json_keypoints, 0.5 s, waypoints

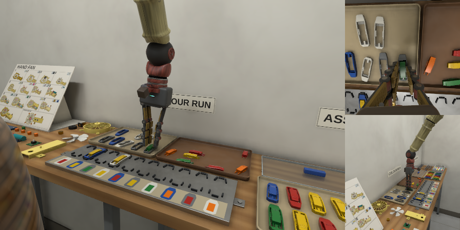R 623 41 40, -1 8 -100, 4 -100 -8, 19. Base. Camera 85 -257 267, 90 38 -22, 40 -92 4
{"arm": {"points": [624.0, 32.3, 159.5, 621.8, 60.7, 41.3, 623.5, 22.2, 38.3]}, "base": [0.0, 0.0, 0.000]}

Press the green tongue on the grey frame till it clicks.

{"arm": {"points": [623.2, 34.3, 160.0, 622.1, 55.7, 41.2, 623.3, 29.1, 39.4]}}
